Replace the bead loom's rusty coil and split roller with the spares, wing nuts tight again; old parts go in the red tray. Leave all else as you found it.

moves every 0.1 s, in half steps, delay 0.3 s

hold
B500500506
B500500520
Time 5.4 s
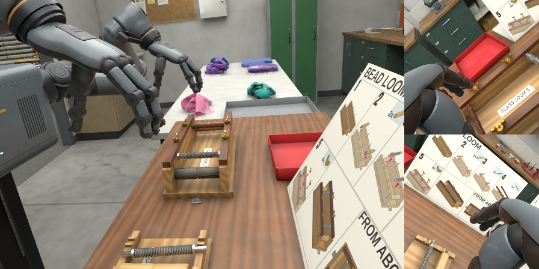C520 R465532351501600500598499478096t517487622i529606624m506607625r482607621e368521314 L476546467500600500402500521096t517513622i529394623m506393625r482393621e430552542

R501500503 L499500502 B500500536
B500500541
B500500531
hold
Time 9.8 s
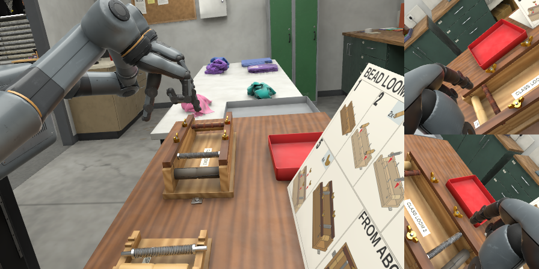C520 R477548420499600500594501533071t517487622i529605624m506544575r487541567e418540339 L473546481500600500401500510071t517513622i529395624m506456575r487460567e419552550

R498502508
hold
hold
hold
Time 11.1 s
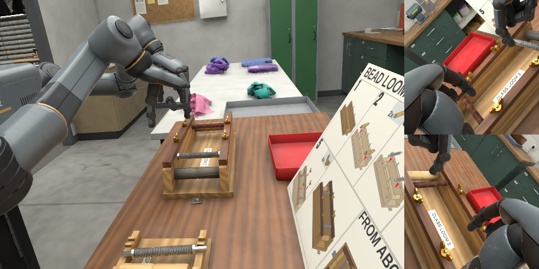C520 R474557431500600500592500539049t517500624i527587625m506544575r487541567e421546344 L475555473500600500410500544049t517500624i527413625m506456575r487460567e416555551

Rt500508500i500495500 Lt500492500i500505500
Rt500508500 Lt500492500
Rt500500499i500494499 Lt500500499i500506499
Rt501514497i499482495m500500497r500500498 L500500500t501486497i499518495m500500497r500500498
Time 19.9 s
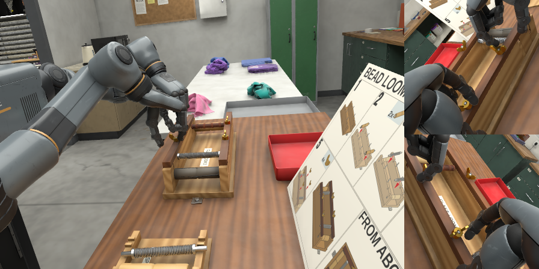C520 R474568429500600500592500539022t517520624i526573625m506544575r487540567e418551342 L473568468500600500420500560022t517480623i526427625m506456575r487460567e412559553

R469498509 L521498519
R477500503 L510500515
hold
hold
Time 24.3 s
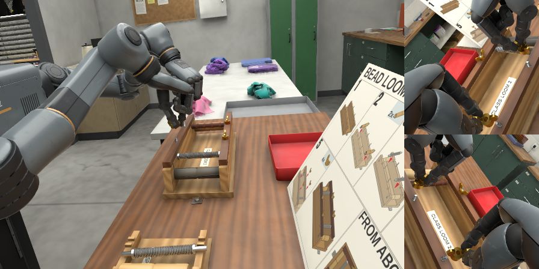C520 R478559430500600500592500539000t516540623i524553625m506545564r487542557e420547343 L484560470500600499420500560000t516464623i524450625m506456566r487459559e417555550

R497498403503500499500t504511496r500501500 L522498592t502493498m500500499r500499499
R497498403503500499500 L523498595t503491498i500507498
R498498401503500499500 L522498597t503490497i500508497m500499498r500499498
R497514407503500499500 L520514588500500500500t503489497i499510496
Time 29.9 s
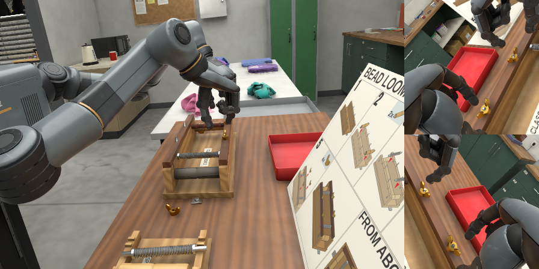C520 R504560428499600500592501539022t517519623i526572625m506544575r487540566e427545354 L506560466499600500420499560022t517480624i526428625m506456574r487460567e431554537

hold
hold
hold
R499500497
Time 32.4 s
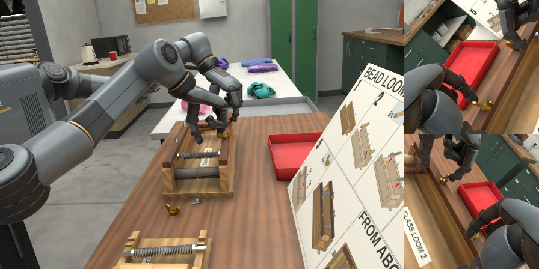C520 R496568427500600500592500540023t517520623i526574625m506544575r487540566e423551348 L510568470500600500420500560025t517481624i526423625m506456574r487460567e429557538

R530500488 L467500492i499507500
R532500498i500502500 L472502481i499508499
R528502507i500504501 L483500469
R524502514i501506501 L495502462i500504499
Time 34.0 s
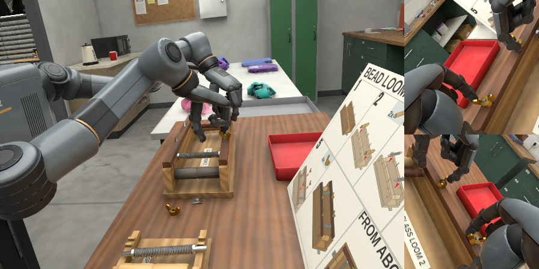C520 R497568430500600500592500539025t517520623i526579625m506544575r487540566e425551352 L510568470500600500420500560025t517481624i526422626m506456574r487460567e429557538

R520500466i499493499 L473500479i499509499
R525500473i500496500 L480500467i499507499
R530500485 L493500461i500505500
R532502498i500503501 L507500460i500501500
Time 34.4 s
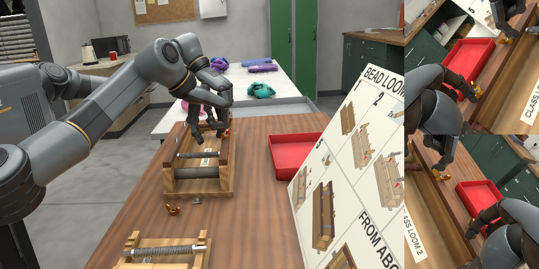C520 R498568425500600500592500540021t517520623i526570624m506544575r487540566e422550347 L503568471501600500419501559023t517481624i526426625m506456574r487460567e425559542

R529504510i500505501 L521502468
R523504520i501507501 L531502483i501495501
R514502527i501508501 L535502500i501494501
R504500533i501508501 L534502513i501493501
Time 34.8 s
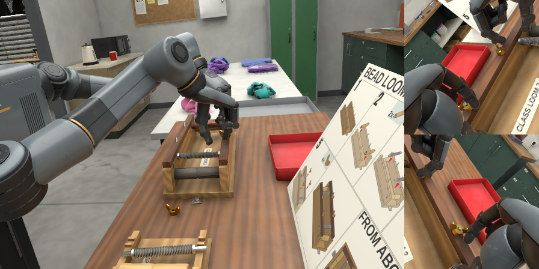C520 R503567423500600500592500539019t517520623i525566624m506544575r487540566e423549349 L503568464501600500420500560019t517481624i525433624m506456574r487460567e427559539

R491498532 L524500526i501494501
R482500526i500504500 L513498533
R475500518i500502500 L497498536i500498500
R473498510 L486500531
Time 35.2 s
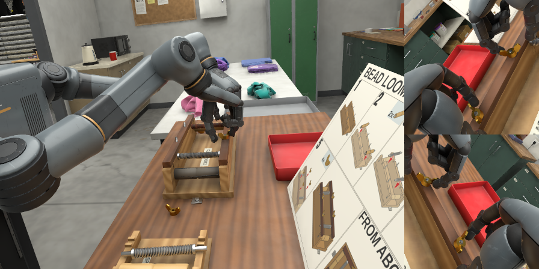C520 R504568429500600500592500539023t517520623i526574625m506544575r487540566e426549354 L510568465500600500420500560022t517481624i526427625m506456574r487460567e430557536

R482498503i500498500 L489500519i500502499
R491500499i500496500 L495498504i500504499
Ri500495500 Li500506499
Ri500495500 L498500499
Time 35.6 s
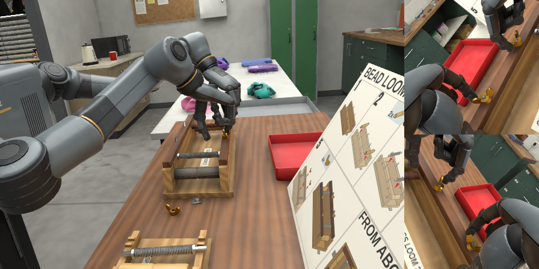C520 R500568431500600500592500539025t517520623i526578625m506544575r487540566e426550353 L509568472501600500420501560025t517481624i526422625m506456574r487460567e427558539

Ri499494499 Li500506500
Li500506500
Ri499494499 L498498499i500506500
R498498499 Li500506499
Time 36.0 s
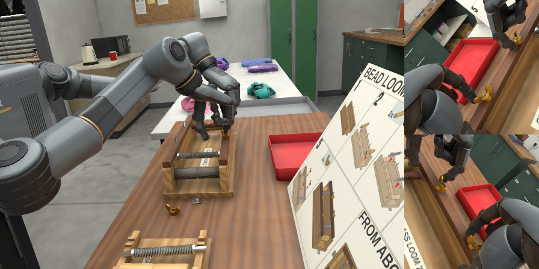C520 R500568431500600500592500539024t517520623i526576625m506544575r487540566e426550353 L509568472500600500420500560024t517481624i526424625m506456574r487460567e427558539

hold
R494498494i500495500 L493498500
R483498485 L479498504
R477498477 L470498503
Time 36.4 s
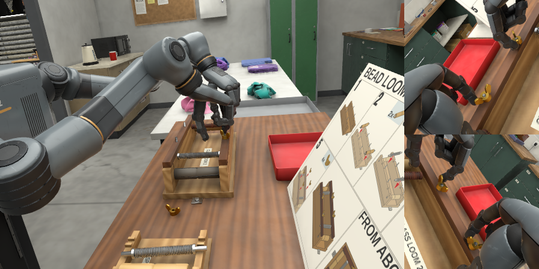C520 R500568431500600500592500539023t517520623i526574625m506544575r487540566e426550353 L509568471500600500420500560022t517481624i526427625m506456574r487460567e428558539

R484498467 L466498494
R498500464 L471498483
R515500463i500496499 L482500471
R528500472 L494500464
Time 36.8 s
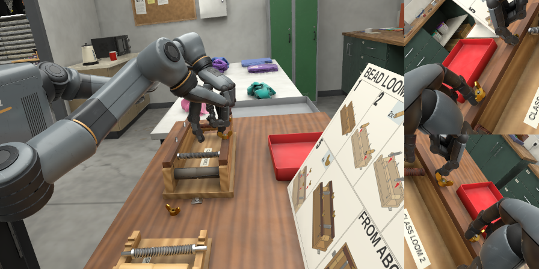C520 R496568428500600500592500540022t517520623i526572625m506544575r487540566e423551349 L504568472501600500420501560022t517481624i526429625m506456574r487460567e425558542

R538500487i500500499 L508502463i500498501
R537502504i500503500 L522502471i500496501
R530504520i501505501 L531502483i501494501
R519504530i501508501 L534502497i501494501
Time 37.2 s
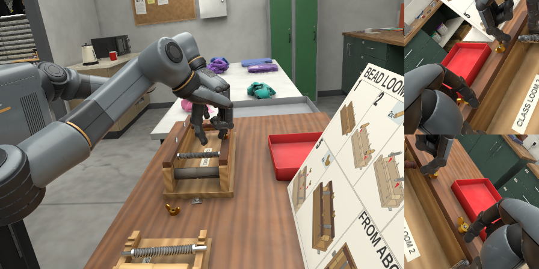C520 R501567423500600499592500540019t517520623i525566624m506544575r487540566e423550349 L502568465501600500420501560019t517481624i525434624m506456574r487460567e427559539

R501502538i501508501e514490520 L532502512
R483500536i501507501 L523500523
R469498526 L510496529
R463498511i500503501 L498498534
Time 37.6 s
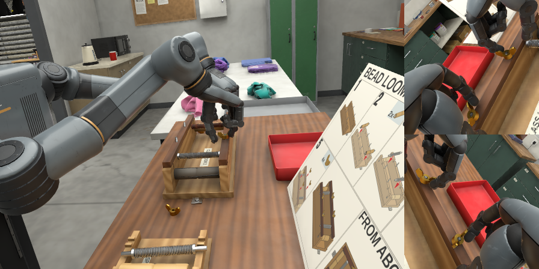C520 R505568427500600500592500539021t517520623i526570624m506544575r487540566e426549353 L508568463500600500420500560022t517481624i526428625m506456574r487460567e430558535

R465498493i500499500 L486500531
R475498476i500497500 L478500522
R488500465 L472500509
R503500464 L469500498
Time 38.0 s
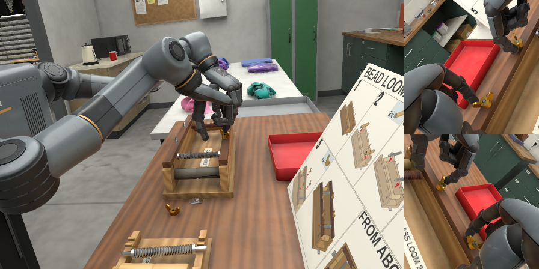C520 R498568431500600500592500539024t517520623i526576625m506544575r487540566e425550352 L509568471501600500420501560022t517481624i526427625m506456574r487460567e428558539

R517500471 L472500488
R527502479 L481500477
R534500494 L491500469
R534500509 L501500468
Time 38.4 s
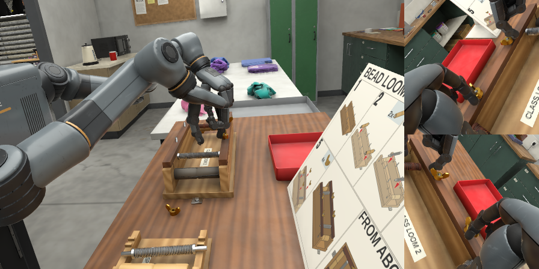C520 R497568424500600500592500539023t517520623i526573625m506544575r487540566e422550348 L504568472501600500420501560022t517481624i526427625m506456574r487460567e425559542

R526500523 L515500471
R513500533 L525500482
R496500537 L529498494
R483498529 L528500503
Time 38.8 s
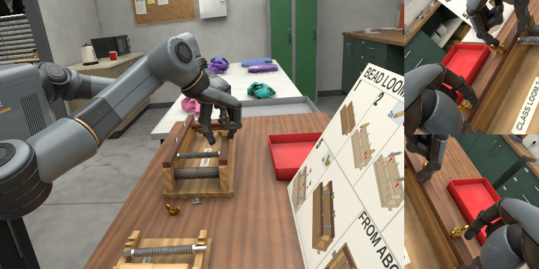C520 R504568424500600500592500539022t517520623i526573625m506544575r487540566e424549350 L502568465500600500420500560022t517481624i526427625m506456574r487460567e427559540

R471498518 L524500514
R471500506 L517498519
R483500501 L508498514
hold
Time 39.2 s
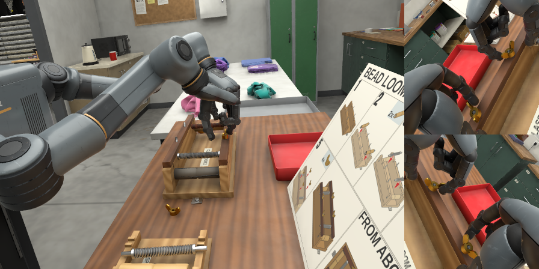C520 R503568431500600499592500539022t517520623i526573625m506544575r487540566e427549355 L509568464500600500420500560022t517481624i526427625m506456574r487460567e430558535

hold
hold
hold
hold
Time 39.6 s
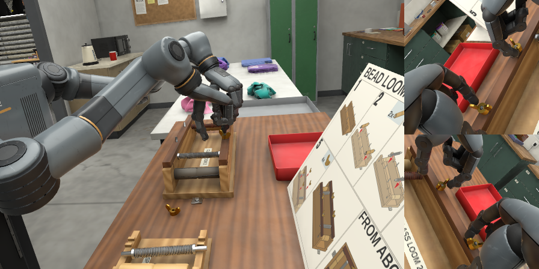C520 R500568431500600499592500539022t517520623i526573625m506544575r487540566e426550353 L510568467500600500420500560022t517481624i526427625m506456574r487460567e430558536

hold
R499498502 L497498501
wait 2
R498500499
hold
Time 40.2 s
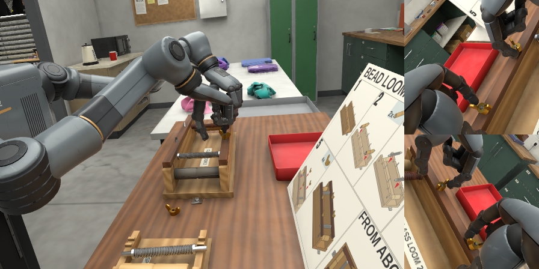C520 R500568432500600500592500539022t517520623i526573625m506544575r487540566e426550353 L510568467501600500420500560022t517481624i526427625m506456574r487460567e430558536

R503500499t500502500i500497500 L501500498t500498500i500501500
R510500503i500496499 L505500496t500494499i499505499
R518500508t500507499i499492498m500500497r500500498 L509500493t500496500i500503500
R525500505t500503500i500497500m500501500r500500501 L509500493t500498500i500502500
R526500499t500501500i500499500m500500501r500500501 L508500495t500495499i499505499m500500499r500500499
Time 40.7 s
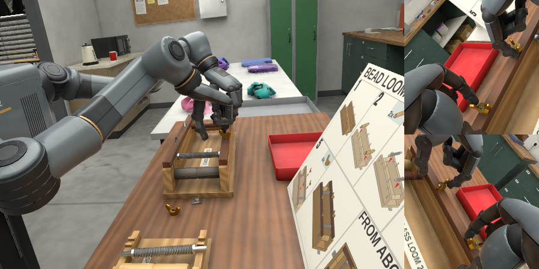C520 R500568431500600500592500539022t517520623i526572625m506544575r487540566e426550353 L510568467500600500420500560022t517480624i526427625m506456574r487460567e430558536

R522500494t501504499i500496499m500500499r500500499 L506500494t500496500i500504500m500500501r500500501
R521500489t500503500i500497500m500500501r500501500 L506500494t500497500i500503500m500499500r500501500
R516498484m500500501r500500501 L506500494t500501501i500500501m500500501r500500501
R512498484t500502501i500499501r500500501 L505500496t500501500
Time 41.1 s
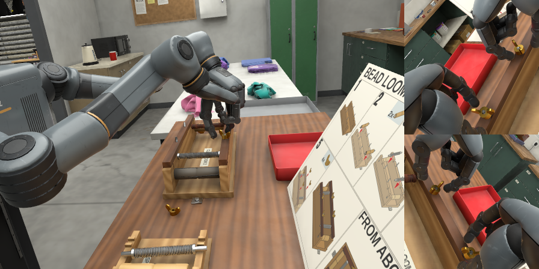C520 R505568432500600499592500539015t517524623i525567624m506544574r487540567e428549357 L512568466500600500420500560014t517475623i525432625m506456574r487460566e431557534

R509500489t500503501i500498501 Lt500495499i499506499m500500499r500500499
Rt499500500i500499500 Lt500497500i500503500m500499500r500500499
Rt500505499i499494499m500500499r500500499 Lt500497499i500504499m500500499
Rt500502499i500498499 Lt500494499i499507498m500500498r500500498
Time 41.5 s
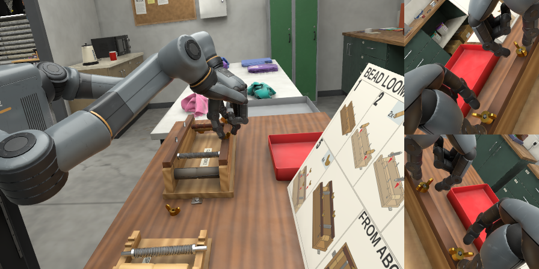C520 R509568429500600499592500539010t517528623i525564625m506544575r487540567e428548357 L513568464500600500420500560011t517473624i525434625m506456575r487460567e432557533

Rt501506499i500495499m500500499r500500499 Lt500497500i500504500m500500501r500500501
Rt500502501i500498501m500500501r500500501 Lm500500501r500500501
Rm500500501r500500501 Lt500499501i500501501
Rt500502501i500497501 Lt500497500i500504500
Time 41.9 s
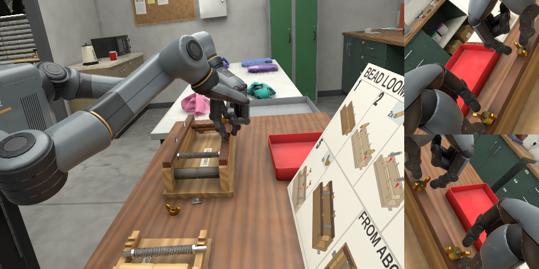C520 R509568429500600499592500539004t517531623i525560624m506544574r487540566e428548357 L513568464500600500420500560001t517467623i525442624m506456573r487460565e432557533

Rt500505500i500495500 Lt500496500i500505500
Rt500506500i500494500 Lt500496500i500505500
Rt500506500i500495500 Lt500496500i500505500
Rt500506499 Lt500496500i500501500
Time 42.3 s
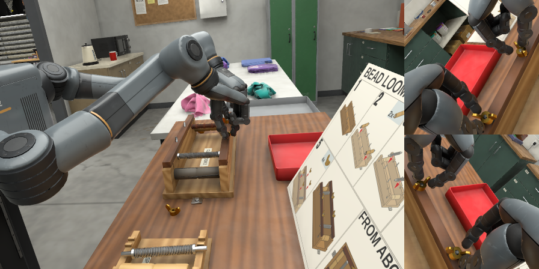C520 R509568429500600499592500539000t517534624i524557625m506544575r487540567e428548357 L513568464500600500420500560000t517465623i524444625m506456575r487460567e432557533

Rt500504498i499494497m500500499 Lt500497499i499504498
Rt501508497i499490496m500500497r500500497 Lt501493497i499509495m500500498r500500498
Ri500492497 Lt502488495i499513494m500500497r500500497
R498498499t502508497i500496498m500500497r500500497 L498498499m500500497r500500497
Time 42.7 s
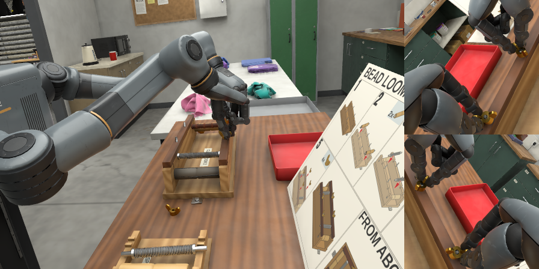C520 R509568429500600500592500539000t516538624i524553626m506544575r487540567e428548357 L513568464501600500420500560000t517462624i524447626m506456575r487460567e432557533

R498492499m500500497r500500497 L498492499t501493498i499509496m500500497r500500497
R498486499m500500497r500500497 L498486499t501497499i499505498m500500497r500500497
R497480501m500500497r500500497 L499480502m500500497r500500497
R497474501 L499474502m500500497r500500497
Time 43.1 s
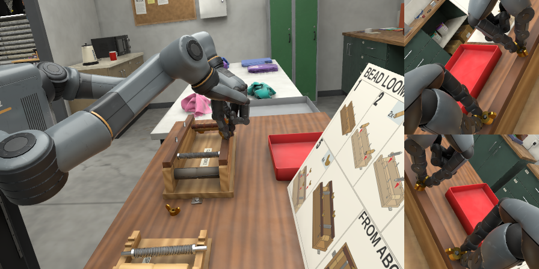C520 R509568429500600499592500539000t516537624i524550625m506544571r487540563e428548357 L513568464500600500420500560000t516461623i524448625m506456572r487460563e433557533

R498468499i500497499m500500497r500501498 L498468499t502496499m500500497r500499498e507478500
R500468500 L498466499
R500478500 L500478500
hold
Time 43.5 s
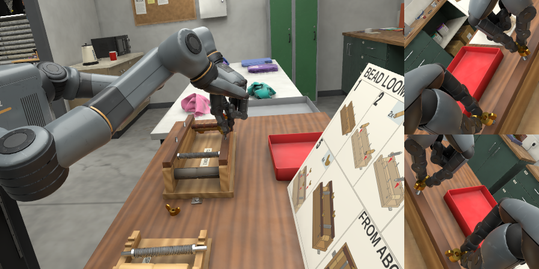C520 R509563429500600499592500539000t516536623i524550625m506544568r487540560e429545357 L513563464500600500420500560000t516462623i524448625m506456568r487460560e434554533

L500500500
hold
R499500495 L500500504
R495500474 L500500528
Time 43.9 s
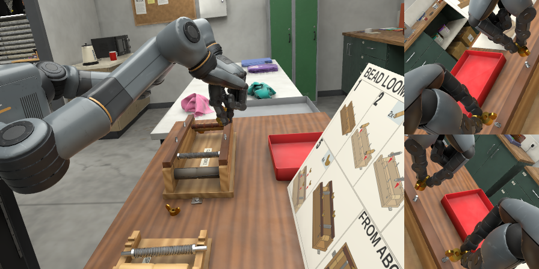C520 R509559429500600500592500539000t516537623i524550625m506544566r487541559e429544358 L513559464501600500420500560000t516462623i524448625m506456566r487459559e434552532

R489498447502500501500e479500457 L502498552
R485498428503500499500 L504498572
R482496417503500499500t503509498i500496498 L503498585
R481498410 L503496593
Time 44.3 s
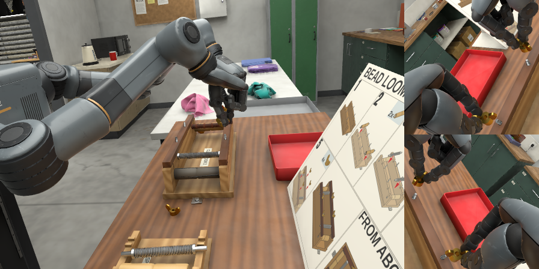C520 R508559425500600500592500539000t516537623i524550625m506544566r487541559e427544353 L513560469500600500420500560000t516462623i524448625m506456566r487459559e432552536

R482498405502498501500t503510498i500495498r500501499 L503496597
R480498404504498500500t503511497i500494498m500501499 L505498598
R480504404t503513496i499493497m500501498r500501498 L506504596
R484528418502500501500t503508497i500497498 L504526584t502495499i500506498r500499500
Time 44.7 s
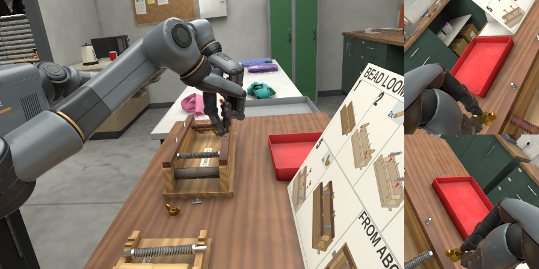C520 R504559406501600501592499539000t516537624i524550625m506544566r487541559e417546340 L514559488501600500420501560000t516462623i524448625m506456566r487459559e425552544

R488554435502500501500 L502552567499500502500
R495576462502502501500m500500501r500500501 L503576541t502496499m500500499r500499499
R498588487503502499500 L501588514
R498586499 L500586500
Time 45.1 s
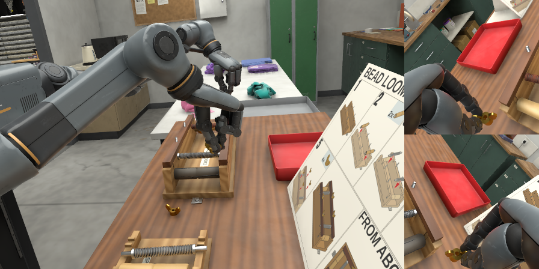C520 R500563387501600503592498540000t516537624i524550625m506545564r486543557e406550330 L515563507501600500420501560000t517462623i524448625m506456566r487458559e419553550

R500574500 L499572497
R500562500e488516497 L498560499
R497548501503500499500e489514498 L500548500
R498534499 L500536500
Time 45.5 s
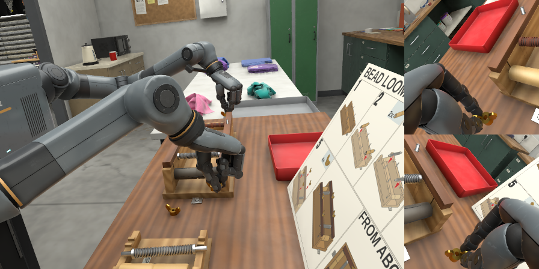C520 R500581384502600505592497539000t516537623i524550625m506545565r486543558e401557329 L515581511500600499420500560000t517462623i524448625m506456565r487458558e415560550

R500524500t502507498i500498499 L498524499t501497499i500504498m500500501
Rt501502500i500499500 L500512500t500499500i500501500m500500501
R497504501t500499500i500501500 Lt500501500i500499500m500500499
Rt500499500i500502501 Li500499500m500500499
